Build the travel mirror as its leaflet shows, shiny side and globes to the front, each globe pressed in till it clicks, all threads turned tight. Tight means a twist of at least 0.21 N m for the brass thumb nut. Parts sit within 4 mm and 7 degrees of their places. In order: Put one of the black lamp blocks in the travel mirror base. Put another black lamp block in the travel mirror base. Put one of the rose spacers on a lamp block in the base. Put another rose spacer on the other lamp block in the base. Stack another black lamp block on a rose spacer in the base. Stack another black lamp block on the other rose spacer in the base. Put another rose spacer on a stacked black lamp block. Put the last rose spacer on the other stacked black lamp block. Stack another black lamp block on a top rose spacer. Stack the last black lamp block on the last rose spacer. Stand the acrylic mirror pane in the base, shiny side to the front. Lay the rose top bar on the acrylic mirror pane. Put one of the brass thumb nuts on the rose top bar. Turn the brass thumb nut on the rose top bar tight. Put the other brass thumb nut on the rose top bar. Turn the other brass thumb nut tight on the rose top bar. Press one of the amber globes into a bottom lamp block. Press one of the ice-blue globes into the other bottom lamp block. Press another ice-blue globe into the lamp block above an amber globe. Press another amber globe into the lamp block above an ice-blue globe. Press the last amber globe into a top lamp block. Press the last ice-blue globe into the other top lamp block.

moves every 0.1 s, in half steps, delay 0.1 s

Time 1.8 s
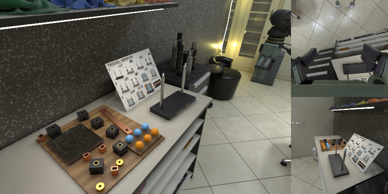C530 R641580453500600500424500436120e719563445

hold
B500501500
B501504502
B501509504
B502514505
B502519506
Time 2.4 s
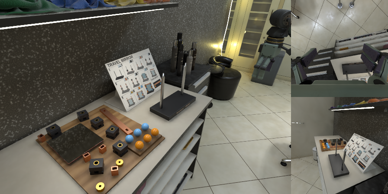C530 R639580452500600500424500435120e717563444

B502522508
B503526510
B504530511
B504533512
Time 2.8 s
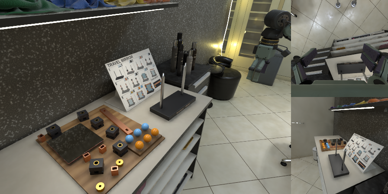C530 R628580444500600500426500433120e707563439

B504535513
B504538514
B504540514
B504541515
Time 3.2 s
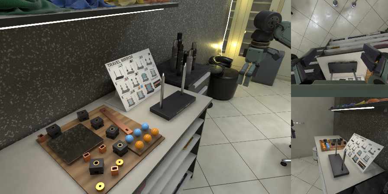C530 R611580432500600500428500430120e690563430

B505543515
B505544516
B505543516
B505543516
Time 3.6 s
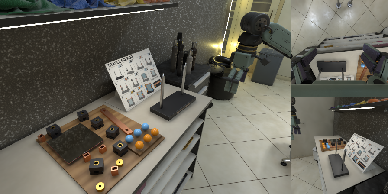C530 R591580417500600500431500427120e670563418

B504541515
B504540514
B504538514
B504536513
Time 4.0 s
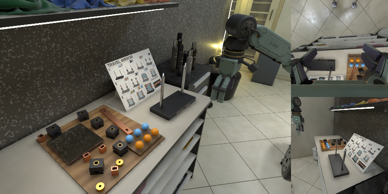C530 R572580401500600500435500424120e651563406

B504534512
B504530511
B503526510
B503522509
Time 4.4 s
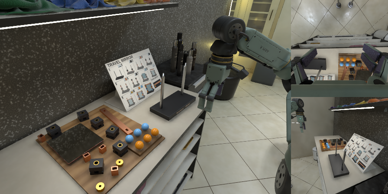C530 R557580387500600500438500422120e636563395

B502519507
B502515505
B501511504
B501506502
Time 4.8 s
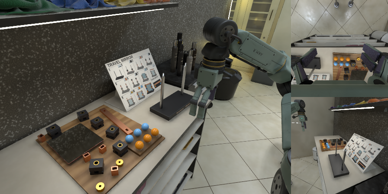C530 R549580379500600500440500420120e628563389

hold
hold
R510506519499508502460
R517510539500516506460e538508487
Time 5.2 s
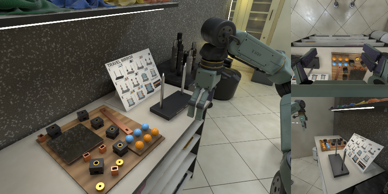C530 R548580378500600500440500420120e626563388

R523518561500524511460e555506475
R519524575499526513460e551516480
R486530572500522515460e519524501
R444534557501514518463e485524520
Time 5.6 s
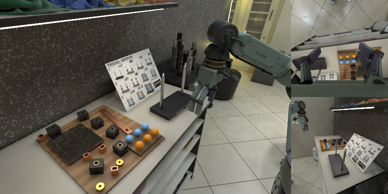C530 R552584390493600500428495431099e636565384

R416536543504508517500
R408534534505502515500
R404534530505500515500
R404534528506500513500
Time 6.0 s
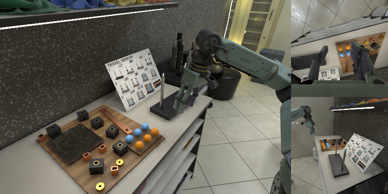C530 R536592401482598502424487436062e629570390

R403534527506500511500
R402534529508500512500e437524528
R404534530508500512500
R404534528509500510500
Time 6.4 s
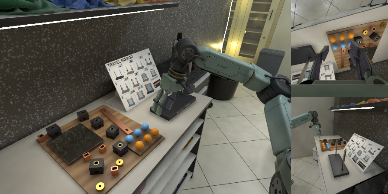C530 R516599407474596506425484435062e615574396

R402534529510500508500
R402534529510500506500
R404534528512498507500
R404532528513498505500
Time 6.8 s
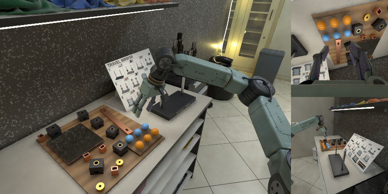C530 R495607414469594512426484435062e600577400

R403532527514498503500
R403534527516496504500
R404534528517496505500
R404532528518496503500
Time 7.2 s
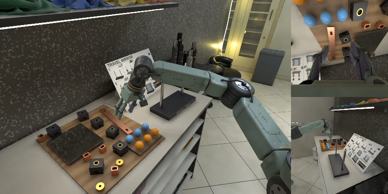C530 R474614421466592520428488432062e583579400

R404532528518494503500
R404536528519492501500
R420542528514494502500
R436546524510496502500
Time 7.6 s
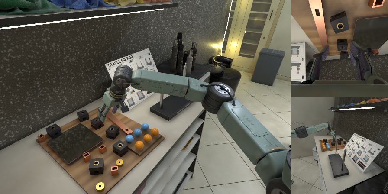C530 R455622428465589530431497428062e564582397

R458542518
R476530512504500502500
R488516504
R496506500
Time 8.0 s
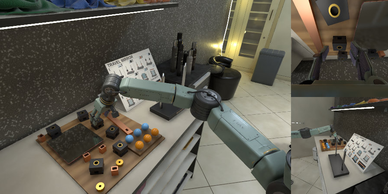C530 R445631433464587533432500427062e555587394

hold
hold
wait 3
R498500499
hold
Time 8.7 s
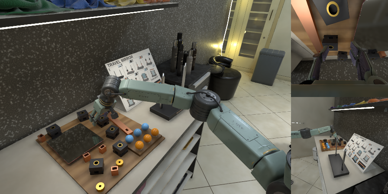C530 R444631433464587534432500427062e555588394

hold
hold
R510482506496500494510
R520466515490500487500
R524464521485500483500
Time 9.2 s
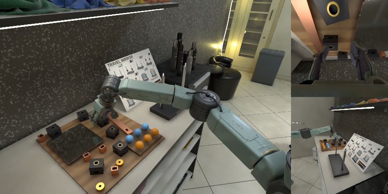C530 R445630433465588533432500427062e554587393

R523478524483500482500
R511504520489500489500
R499522513
R495520507
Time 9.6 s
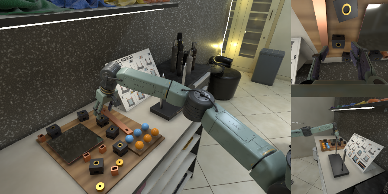C530 R449626438475594523432500427068e546585388

R497508503500502500500
hold
hold
hold
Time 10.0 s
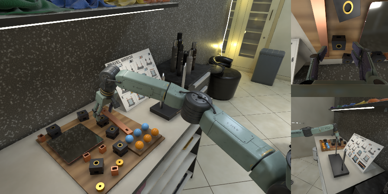C530 R449628439475594523431500427072e545586388

R496516505
R493532508
R491540511
R491538511
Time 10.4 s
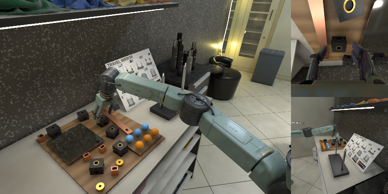C530 R448633440475594523431500427072e544588388

R492536510
R493526506500500500465
R495516502
R497508501
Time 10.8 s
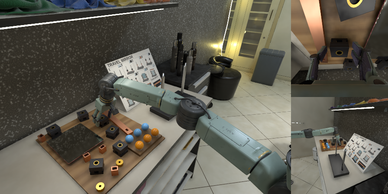C530 R446640442475594523431500427070e541592386

hold
hold
hold
hold
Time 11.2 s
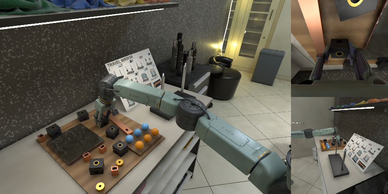C530 R446640442475594523431500427049e541592386

hold
hold
R500476500
R502450501500502500500
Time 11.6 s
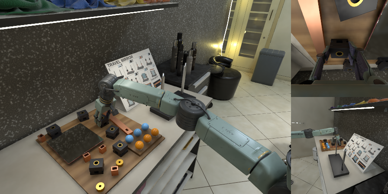C530 R446640442475594523431500427049e541592386

R510430502498510504500
R519426506496520509500
R530434510494530515500
R539448511492536519500
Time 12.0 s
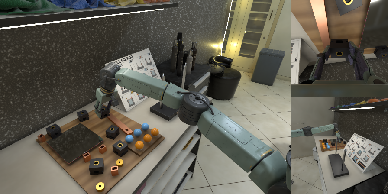C530 R449625443473593525424495435049e542586386

R540460512490538520500
R540460514490540520500
R539462511490540520500
R540462512489540521500
